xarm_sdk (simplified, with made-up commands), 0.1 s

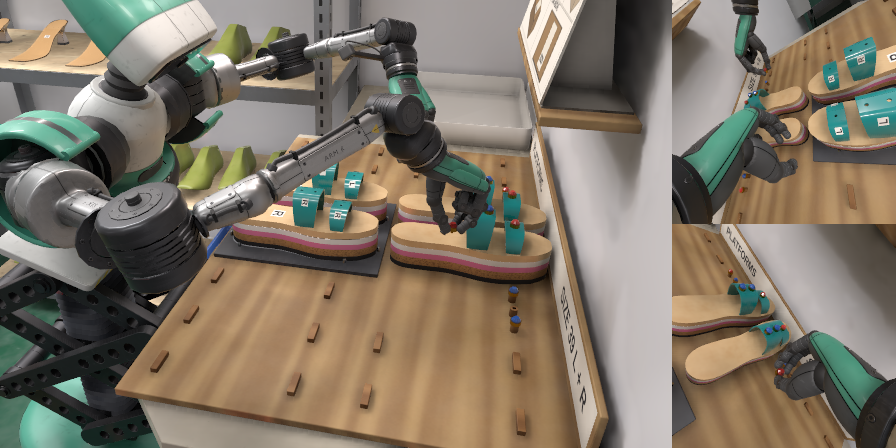R 679 -74 136, 4 1 -100, 86 51 4, 7, tips 14 36 124, 24 58 125, 6 58 124, -10 42 56, -22 41 51. L 570 180 138, 0 -1 -100, -45 89 -1, 33, tips 15 -23 124, 24 -70 125, 6 -70 125, -10 -40 66, -21 -39 59. Base. Camera 666 -846 581, -18 84 -51, 98 21 0
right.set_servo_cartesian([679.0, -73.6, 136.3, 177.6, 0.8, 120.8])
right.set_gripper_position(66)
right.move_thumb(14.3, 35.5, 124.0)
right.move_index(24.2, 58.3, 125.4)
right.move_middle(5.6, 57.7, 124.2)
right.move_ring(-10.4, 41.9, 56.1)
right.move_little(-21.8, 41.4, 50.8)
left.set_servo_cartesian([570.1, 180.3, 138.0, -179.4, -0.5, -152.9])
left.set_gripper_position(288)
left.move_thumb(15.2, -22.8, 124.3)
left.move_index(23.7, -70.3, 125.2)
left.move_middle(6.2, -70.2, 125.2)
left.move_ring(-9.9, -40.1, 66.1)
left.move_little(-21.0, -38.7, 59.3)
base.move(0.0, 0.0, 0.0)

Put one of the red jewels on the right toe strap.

right.set_servo_cartesian([639.0, -57.7, 138.6, 178.5, 0.5, 125.0])
right.set_gripper_position(0)
right.move_thumb(15.7, 45.0, 120.9)
right.move_index(22.7, 52.3, 123.3)
right.move_middle(5.5, 54.4, 122.7)
right.move_ring(-10.1, 41.8, 56.2)
right.move_little(-21.2, 41.0, 50.9)
left.set_servo_cartesian([618.4, 201.9, 124.8, -178.8, 0.4, -142.9])
left.set_gripper_position(277)
left.move_thumb(15.2, -25.2, 124.3)
left.move_index(23.7, -69.9, 125.7)
left.move_middle(6.2, -69.5, 125.1)
left.move_ring(-10.0, -40.2, 66.9)
left.move_little(-21.4, -38.8, 59.6)
